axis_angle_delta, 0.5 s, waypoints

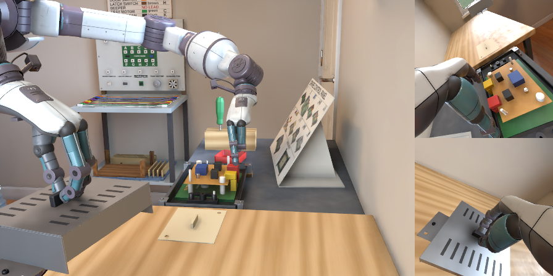R 581 -578 202, 7 -1 -100, 94 -34 6, 4, tips 21 48 153, 33 72 154, 9 73 153. L 776 73 70, 0 -3 -100, -5 100 -2, 82, tips 21 13 152, 21 -125 154, 8 -54 93. Base. Camera 910 -1203 448, -16 95 -25, 99 16 -2

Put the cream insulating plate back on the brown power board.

right position: 0.0 0.0 0.1; rotation: 0.12 0.31 0.94 0.8; gripper: 0.0; thumb: 0.4 2.9 -1.2; index: -0.3 -1.5 -0.6; middle: -0.1 -1.2 -0.6
left position: -1.0 -5.7 1.8; rotation: -0.01 -0.03 1.00 16.2; gripper: 5.7; thumb: 0.0 -1.5 0.1; index: 0.0 2.3 -0.3; middle: 0.0 0.1 0.0
base: 0.0 0.0 0.0
